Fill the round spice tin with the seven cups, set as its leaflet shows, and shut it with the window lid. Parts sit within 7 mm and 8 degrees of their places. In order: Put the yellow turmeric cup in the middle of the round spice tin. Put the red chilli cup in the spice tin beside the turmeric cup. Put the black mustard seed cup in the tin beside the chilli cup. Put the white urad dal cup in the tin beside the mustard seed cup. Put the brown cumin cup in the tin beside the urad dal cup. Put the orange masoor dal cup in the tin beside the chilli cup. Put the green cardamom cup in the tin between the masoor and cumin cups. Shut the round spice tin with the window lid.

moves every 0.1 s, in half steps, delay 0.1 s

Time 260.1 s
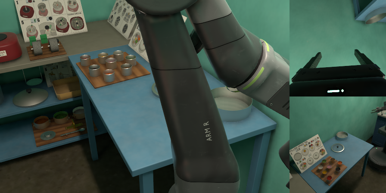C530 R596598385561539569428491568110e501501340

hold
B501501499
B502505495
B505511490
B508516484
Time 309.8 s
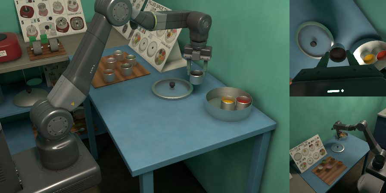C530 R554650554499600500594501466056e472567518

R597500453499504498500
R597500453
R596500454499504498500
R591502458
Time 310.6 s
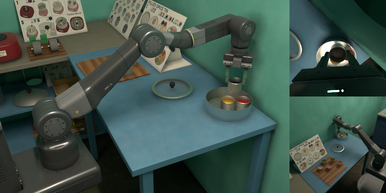C530 R587651539499600500593501463056e497593516

hold
hold
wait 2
R496498502
hold
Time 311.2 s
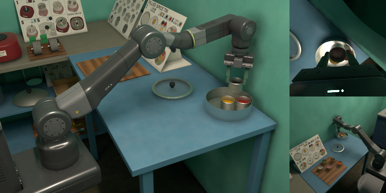C530 R587651539500600500593500463056e497593516

R496498502
hold
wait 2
R497504499
R497514499502498499500
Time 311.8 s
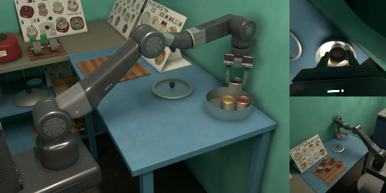C530 R586651539500600500593500463056e497593516

R497524499
R497532499500498500500
R497538499
R498542501
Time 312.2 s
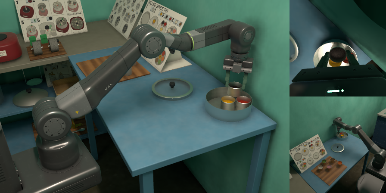C530 R586659539499600500593501464056e497593516

R498536501
R497526499
R497516499
R497510499
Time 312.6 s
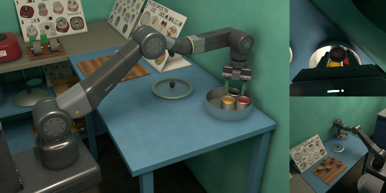C530 R586665539499600500593501464056e497594516

hold
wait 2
R498498501500500500510
R498498501500500500505
hold
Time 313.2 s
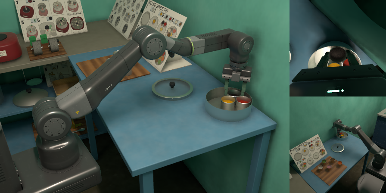C530 R586666539499600500593501464056e497594516

R497498499
hold
hold
hold
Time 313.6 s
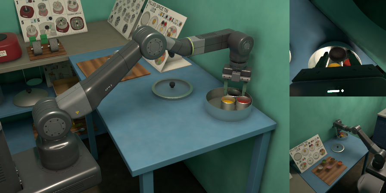C530 R586666539499600500593501464061e497594516

hold
R497488499
R497472499
R492450506
R478430519
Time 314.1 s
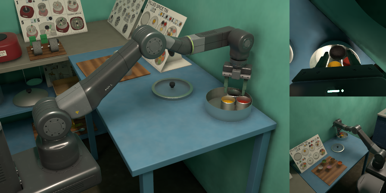C530 R586660539499600500593501464061e496593516

R456434539499502498500
R432462558499504498500
R417488571500504500503
R415498574
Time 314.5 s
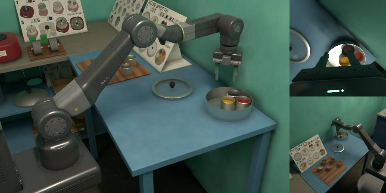C530 R575652549500600500593500463061e489584519

R415500574500502500500
R415498574500504500500
R415498574
R414498572501504502500
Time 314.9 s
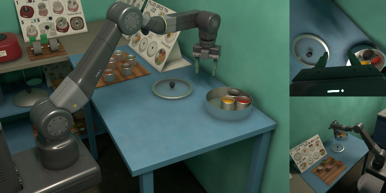C530 R555652567500600500592500460064e474573526

R416500572
R416500572500504500503
R415500574
R415498574500502500500
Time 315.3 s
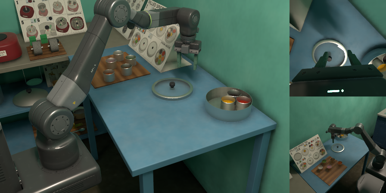C530 R536652584500600499591499458064e463569532

R416498572501504502500
R416500572
R416498572502502499500
R416498572502504499500
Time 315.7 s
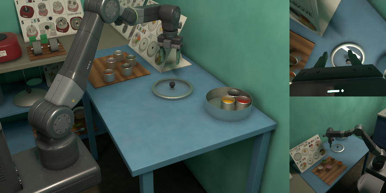C530 R518652600500600500590500456067e454567538

R416498572
R416500574501502502500
R416500574501504502503
R416500572500504500500
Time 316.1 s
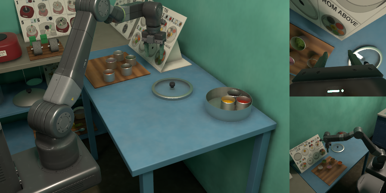C530 R499652616500600500588500453067e445569545

R416500572500504500504
R416498572
R417498571503502501500
R417498571502504499500
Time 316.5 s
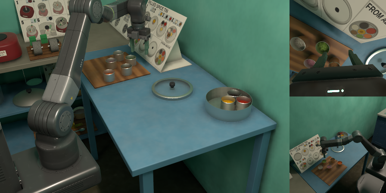C530 R481653633500600500587500451071e437574553

R416500572500504500500
R416500572
R420508567501502502503
R427520562503504501500
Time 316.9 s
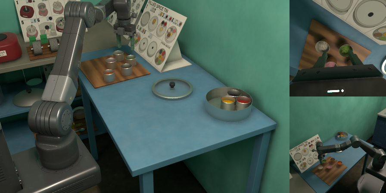C530 R463653648500600499586500449071e429583563

R444532546
R470536522
R492526506500500500500
R497510499
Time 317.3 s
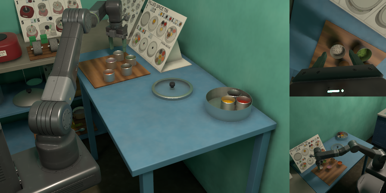C530 R456661655500600500585500448074e425590568

hold
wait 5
R501498497
R502498495
hold
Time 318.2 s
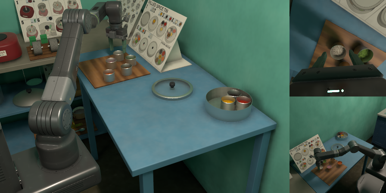C530 R455661655500600500585500448074e425589568

hold
hold
R499504498
R499512498
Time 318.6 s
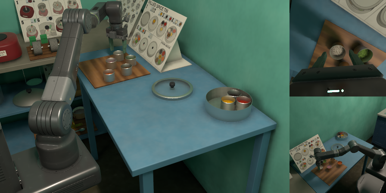C530 R456661655500600500585500448074e425589568

R499518498
R499516498
R499510498
hold
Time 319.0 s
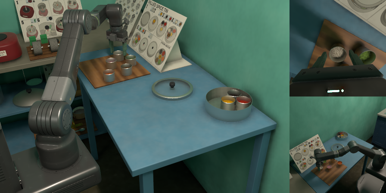C530 R456665655500600500585500448074e425590569

hold
R498496496500500500460
R498498496500500500460
R499498498500500500460
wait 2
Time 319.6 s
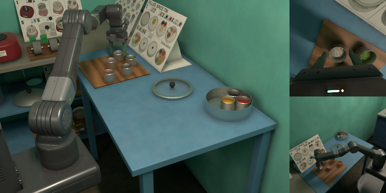C530 R456665655500600500585500448056e425590569

R500498496500500500460
R500498496500500500490
R499498498502500499490
R499498498502500499490
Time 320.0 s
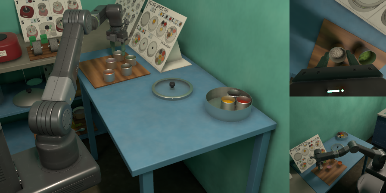C530 R456665655500600500585500448056e425590569

R499498498500500500500
hold
hold
hold
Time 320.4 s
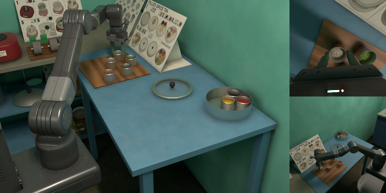C530 R456665655500600500585500448056e425590569

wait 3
R498480496
R500458496
R506428493500502500500
R514414483500508500500
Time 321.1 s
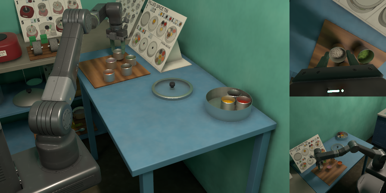C530 R456659655500600500585500448056e425588568

R539430459500518500500
R563462433500530500500
R577486421500536500500
R579496420500538500500
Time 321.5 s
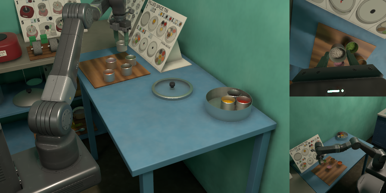C530 R466647645500600500575500434056e431577558

R579500420500538500500
R579500420500536500500
R578500418500536500500
R578500418499538498500
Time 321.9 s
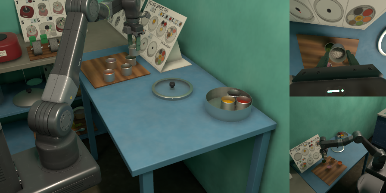C530 R483648628499600500554501416056e438569548

R579500420499538498500
R579500420500536500500
R579500420500536500500
R579498420500538500500
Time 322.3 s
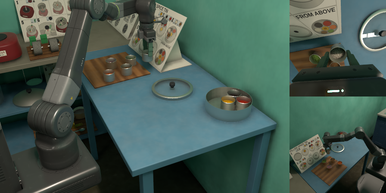C530 R501648611500600500529501404056e446565540

R579500420500538500500
R579500420500536500500
R577500421499536498500
R577500421499538498500
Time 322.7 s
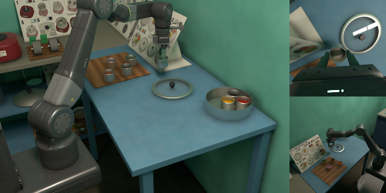C530 R518649594500600501501501400056e454563532

R578500418500538500500
R579500420500536500500
R579500420498536501500
R579500420498538501500
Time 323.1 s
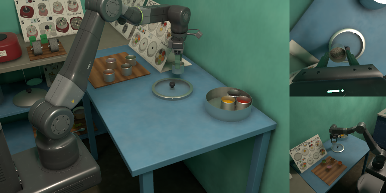C530 R535649576500600500473500404056e463565526

R579502420499538498500
R577500421499536498500
R577500421500536500500
R578500423500538500500
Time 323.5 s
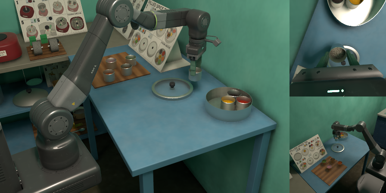C530 R552650559499600500447499415056e473569520

R576500423499536498500
R569500428499534498500
R552500445500526500500
R534500463500516500500
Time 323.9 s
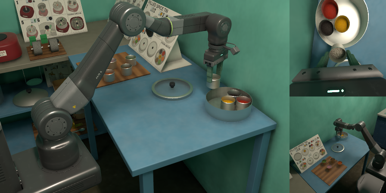C530 R569650543499600500426500432056e483575515

R516500482499508498500
hold
hold
hold
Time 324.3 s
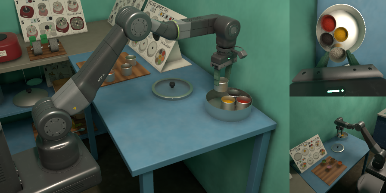C530 R572651540500600500423500437056e484576514

hold
R496498502
hold
R496498502
hold
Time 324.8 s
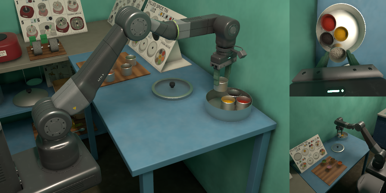C530 R572651540500600500423500436056e484576514

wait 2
R497506499500498500500
R497514499500496500500
R497526499
R499532498
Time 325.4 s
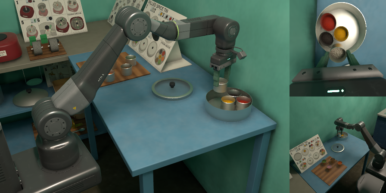C530 R572653540500600500424500435056e485576515

R499540498
R498544501
R498536501
R497526499
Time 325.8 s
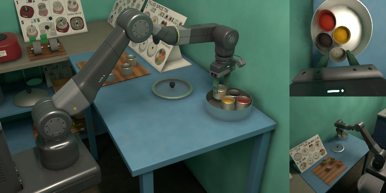C530 R572661540500600500424500435056e486578515

R497518499
R498510501
R498504501
hold
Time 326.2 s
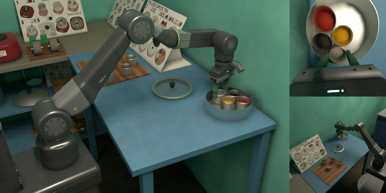C530 R572666540500600500424500435056e487579516

hold
R499498498500500500510
R499498498500500500505
hold
hold
